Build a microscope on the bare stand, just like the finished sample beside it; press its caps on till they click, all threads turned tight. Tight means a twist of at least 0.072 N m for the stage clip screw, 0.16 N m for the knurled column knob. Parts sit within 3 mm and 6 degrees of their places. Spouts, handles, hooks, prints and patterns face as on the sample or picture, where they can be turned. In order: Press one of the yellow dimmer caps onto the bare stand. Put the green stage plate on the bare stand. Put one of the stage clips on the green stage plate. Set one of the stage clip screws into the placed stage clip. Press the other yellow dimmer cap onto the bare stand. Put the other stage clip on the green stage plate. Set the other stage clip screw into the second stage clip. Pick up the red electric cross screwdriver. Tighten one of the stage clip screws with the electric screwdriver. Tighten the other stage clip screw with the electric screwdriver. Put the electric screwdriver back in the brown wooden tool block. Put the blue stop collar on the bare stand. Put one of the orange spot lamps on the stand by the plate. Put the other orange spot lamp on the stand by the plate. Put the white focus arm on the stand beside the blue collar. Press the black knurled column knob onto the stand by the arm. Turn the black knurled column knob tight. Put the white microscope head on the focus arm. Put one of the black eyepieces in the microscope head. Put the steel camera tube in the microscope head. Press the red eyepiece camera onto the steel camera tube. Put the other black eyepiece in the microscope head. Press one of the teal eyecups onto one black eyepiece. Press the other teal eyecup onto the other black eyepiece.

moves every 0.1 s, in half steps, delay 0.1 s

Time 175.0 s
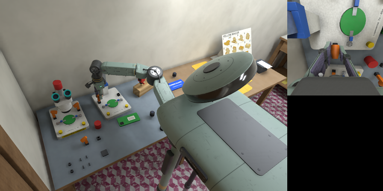C543 R438736494500600500556500417022e527676482

R500520500
R500520500
R500522500
R500528500
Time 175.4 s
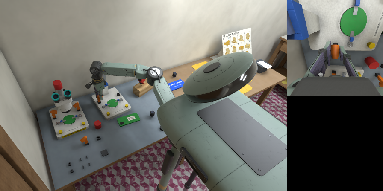C543 R438737494500600500556500417022e527676482

R500532500
R500500502
hold
R500500500
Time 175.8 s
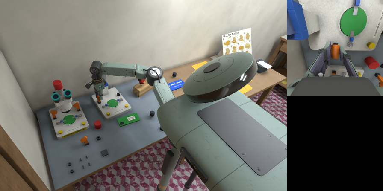C543 R438737494500600500556500417022e527677482

hold
hold
hold
R500498500500500500513
hold
